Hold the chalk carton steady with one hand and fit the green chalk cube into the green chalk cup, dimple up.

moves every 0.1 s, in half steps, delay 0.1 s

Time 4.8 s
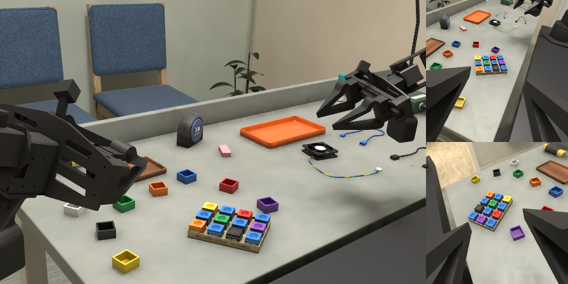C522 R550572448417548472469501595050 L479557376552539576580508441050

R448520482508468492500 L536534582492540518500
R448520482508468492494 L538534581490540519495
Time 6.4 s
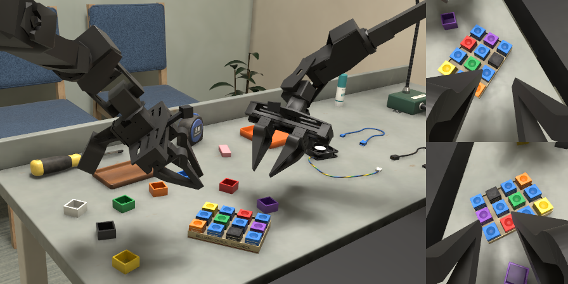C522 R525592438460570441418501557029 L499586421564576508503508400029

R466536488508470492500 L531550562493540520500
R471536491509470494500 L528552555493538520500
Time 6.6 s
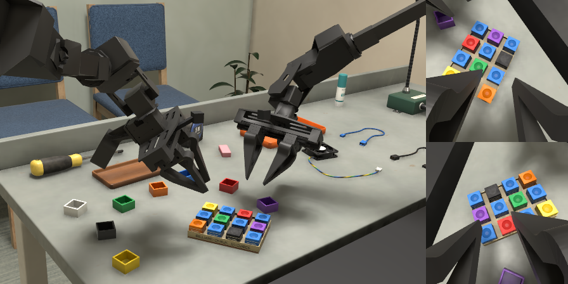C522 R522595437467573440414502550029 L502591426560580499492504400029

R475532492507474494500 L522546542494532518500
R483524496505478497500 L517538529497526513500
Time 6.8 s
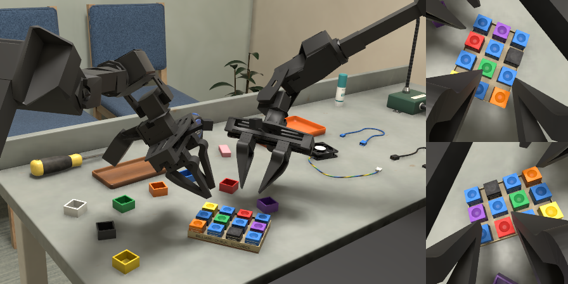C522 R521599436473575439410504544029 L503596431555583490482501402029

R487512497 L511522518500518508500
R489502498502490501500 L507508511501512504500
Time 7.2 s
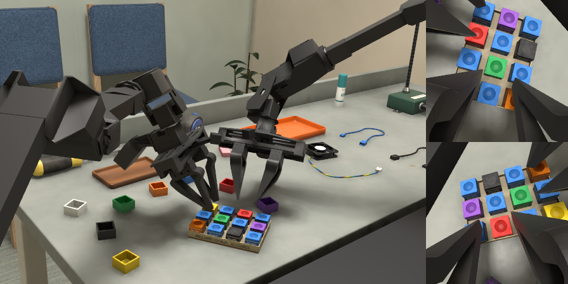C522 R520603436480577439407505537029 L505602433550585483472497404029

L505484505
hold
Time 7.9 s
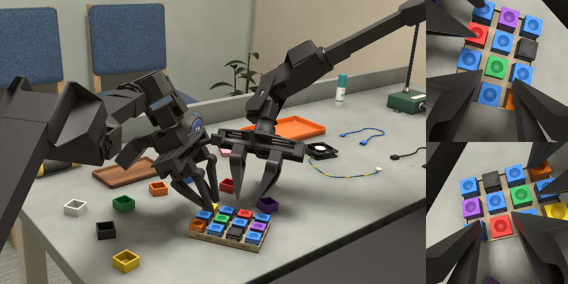C522 R520603436481577439407506537029 L505602433549585482472497404029

R502524508500502500500 L531442501515502494500
R501522504500502500496 L533444500
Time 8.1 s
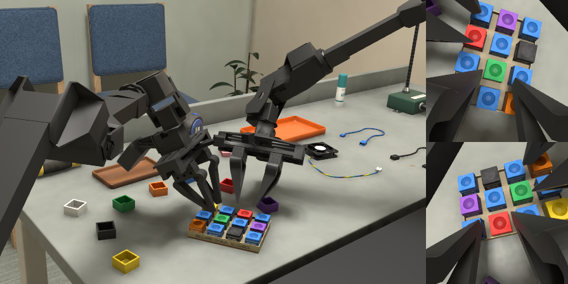C522 R520605437481577439407506537029 L506603432549585482471496404029

R500520500 L529446501515502494500
R498518499 L523450503
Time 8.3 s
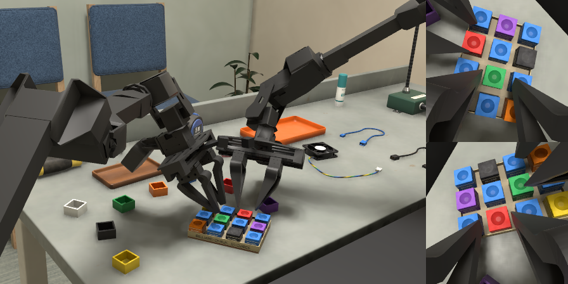C522 R520607437481577439407506537026 L508603432550585483471498404029

R500522498 L516448506513502495500
R501526498500502498500
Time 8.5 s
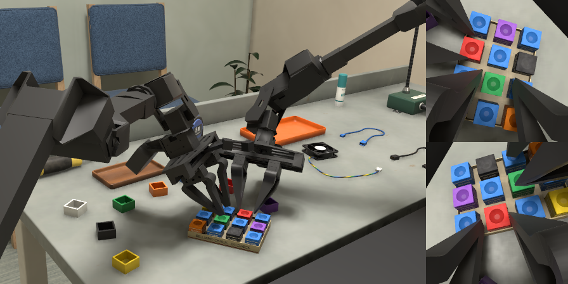C522 R520609437481577439407506537025 L509603431550585483470498405029

R503522497
R504516499500500498500
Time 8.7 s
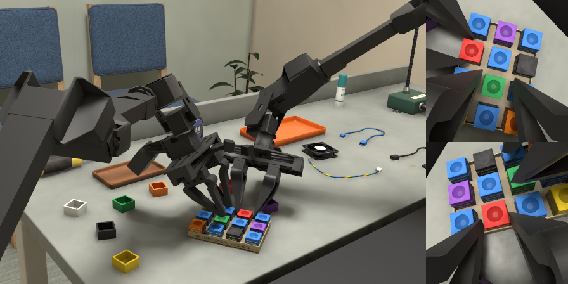C522 R520611437481577439407506537025 L510604431550585483470499405029

R504514499
hold
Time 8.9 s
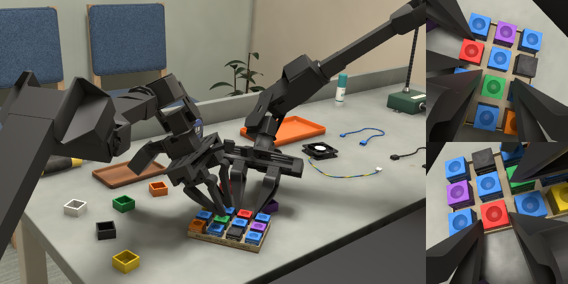C522 R520611437480577439408506538025 L510604431550585483470499405029

hold
L506462507509500496500
L501490504503500497500
L500506502501500498500
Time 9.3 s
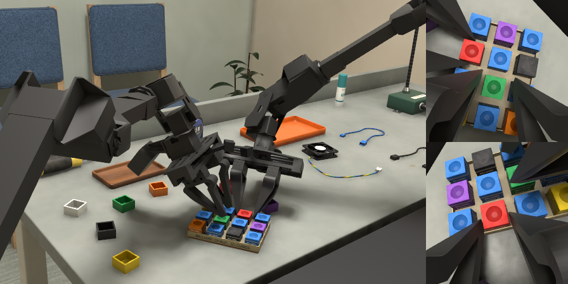C522 R520611437480577439408506538025 L510604431550585483470499405029

L500510502501500498496
L500516502
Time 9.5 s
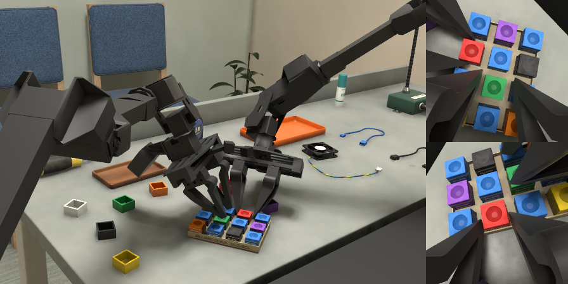C522 R520611437480577439408506538025 L510604431550585484470499405029

L500512502
L500506502
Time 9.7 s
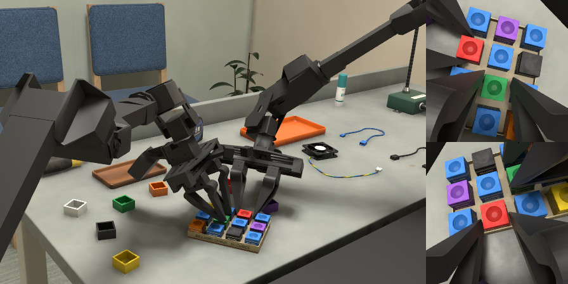C522 R520611437480577439408506538025 L510607431550585483470499405025

L500502502502500500491
L501496504
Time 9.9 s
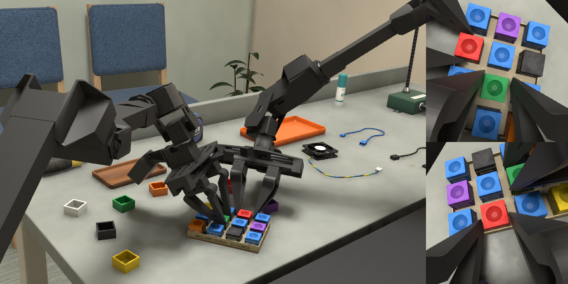C522 R520611437480577439408506538025 L510608431550585483470499405022

L501494504502500500491
L501492504
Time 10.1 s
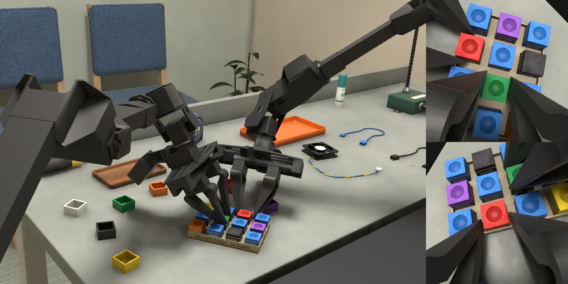C522 R520611437480577439408506538025 L510608431550585483470499405021

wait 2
L503458512508500498500
L504428516514500497500
L504416516
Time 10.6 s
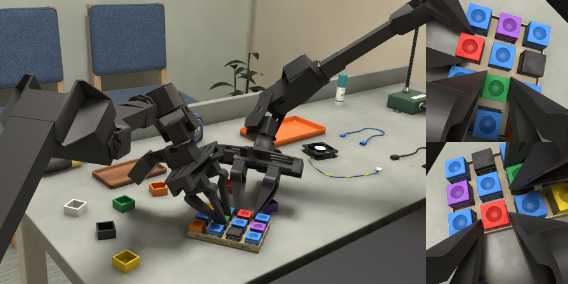C522 R520611437480577439408506538025 L510607431550585483470499405021

L504410516
L503400514
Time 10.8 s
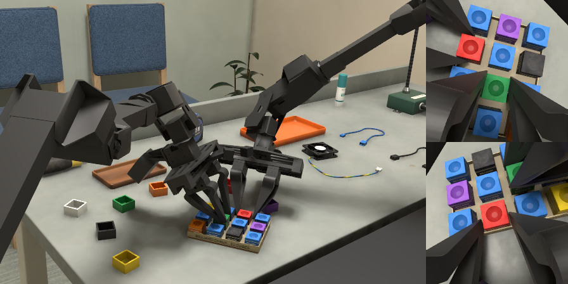C522 R520611437480577439408506538025 L510607431550585483470499405021

L501394514514498497500
L495394512512490497500
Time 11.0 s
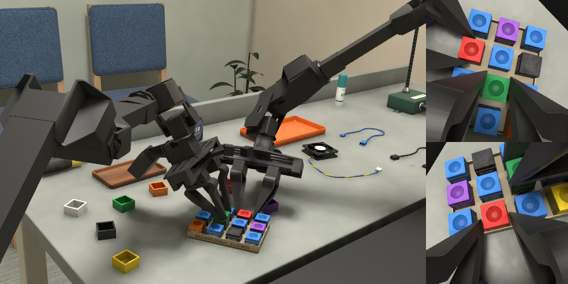C522 R520611437480577439408506538025 L510605431550585483470499405021

L486398510511480495500
L468402512511470495500
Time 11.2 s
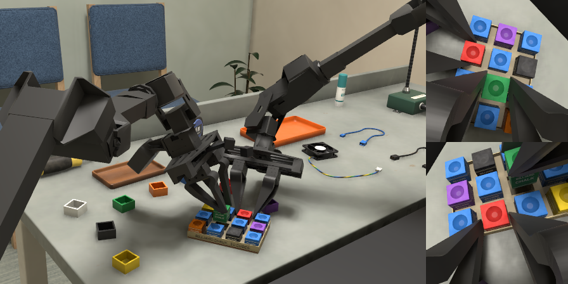C522 R520611437480577439408506538025 L510602432550585484471499404021

L450410514511460495500
L437416519511454495500
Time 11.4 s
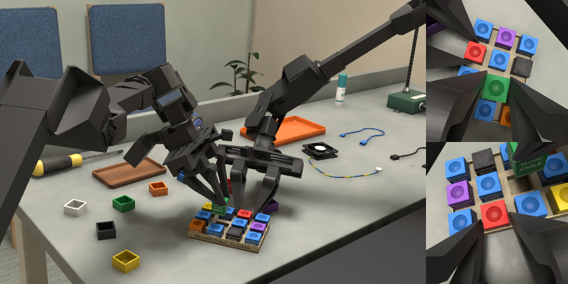C522 R520611437480577439408506538025 L508599432551585487477499403021

L429422521511452495500
L427428522511452495500
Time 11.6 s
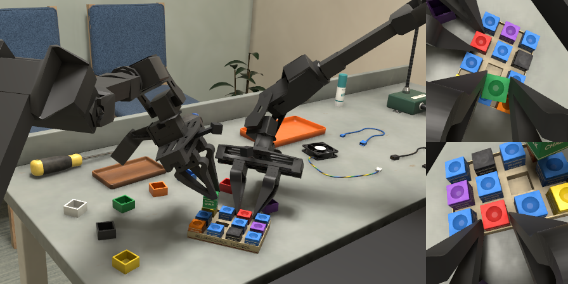C522 R520611437480577439408506538025 L504596432552585493488498401021

L425434522511452495500
L423440523512452497500
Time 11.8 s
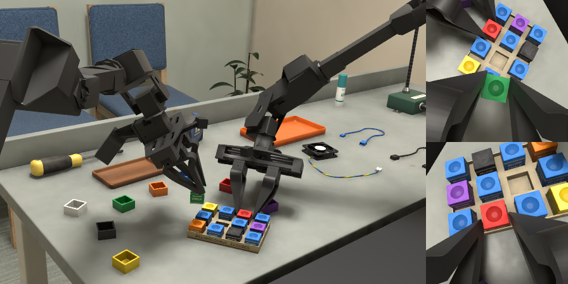C522 R520611437480577439408506538025 L498595433553585499501499400021

L423444523512450497500
L421446523512450497500
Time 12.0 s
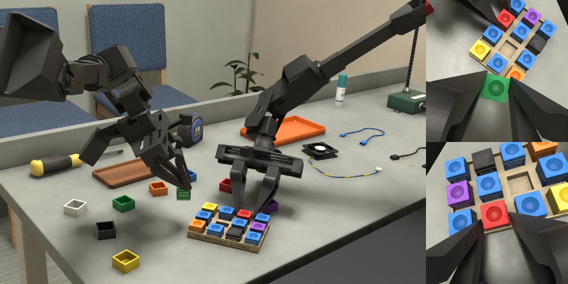C522 R520611437480577439408506538025 L493594434553585506513499401021

L421448523512452497500
L422450525512452497500
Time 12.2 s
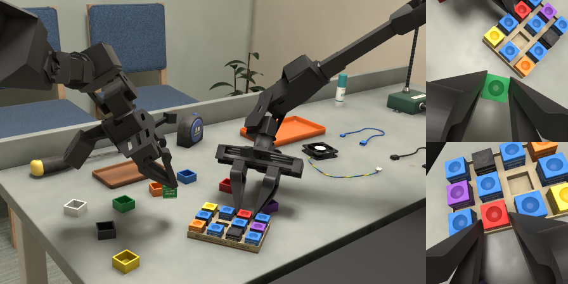C522 R520611437480577439408506538025 L487594436551585513526499404021

L422452527512452497500
L425454528512452497500
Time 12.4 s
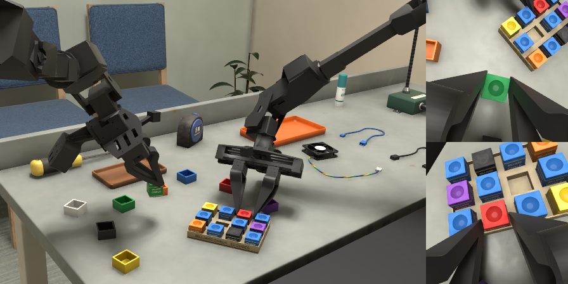C522 R520611437480577439408506538025 L481595437549585519538499408021

L425460528510452498500
L430484527506454499500
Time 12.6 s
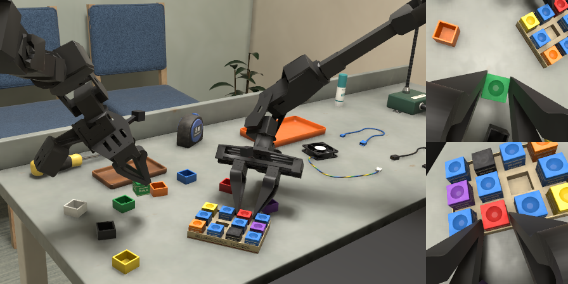C522 R520611437480577439408506538025 L475595438547585525550499413021

L437508528502456500500
L452504530504466501500
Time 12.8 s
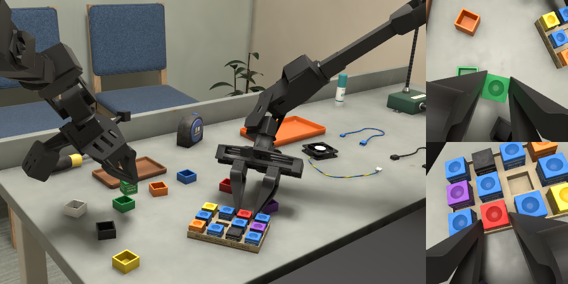C522 R520611437480577439408506538025 L470596440544585530560498420021

L465494533506474501500
L482494527
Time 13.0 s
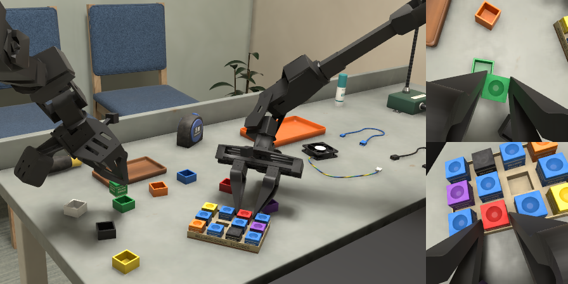C522 R520611437480577439408506538025 L466597442540585535568498427021

L493490522504490501500
L498486519
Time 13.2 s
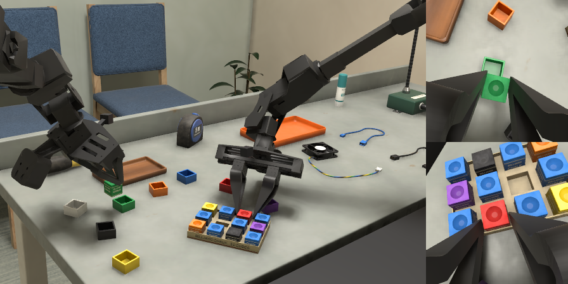C522 R520611437480577439408506538025 L464599443538585537572498431021

hold
hold
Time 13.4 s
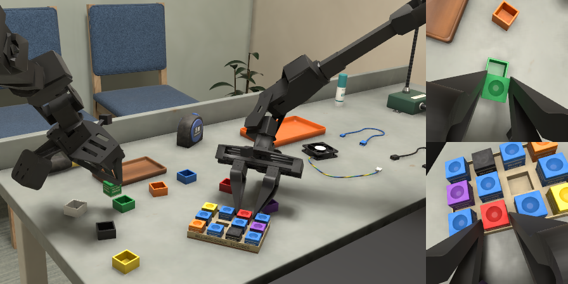C522 R520611437480577439408506538025 L463599444537585537573498432021

hold
hold
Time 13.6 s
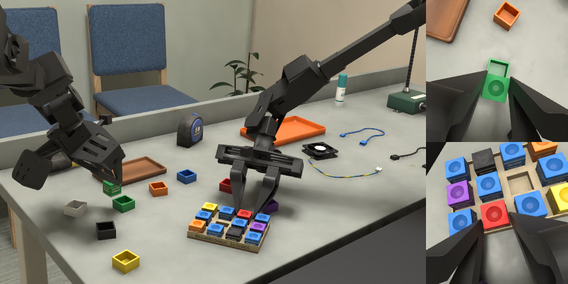C522 R520611437480577439408506538025 L463599444537585538573498432021

L512486518
L520492524
L527496528506498501500
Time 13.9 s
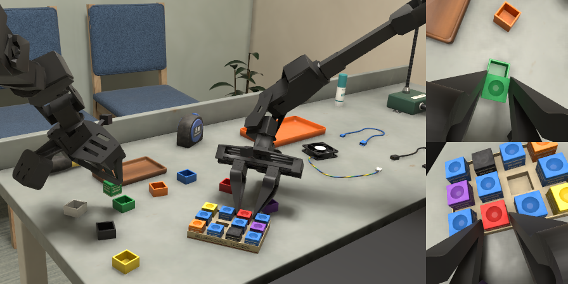C522 R520611437480577439408506538025 L464599445537585538574498432021

L527498528
L521494526
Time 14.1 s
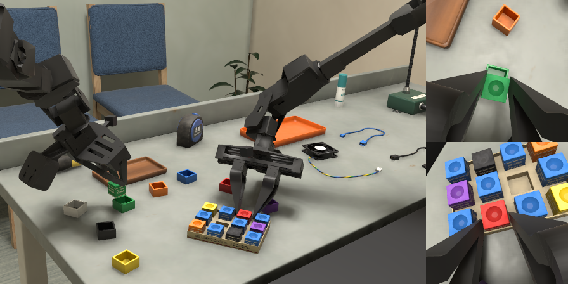C522 R520611437480577439408506538025 L466601446536585538574498433021

L513490521
hold
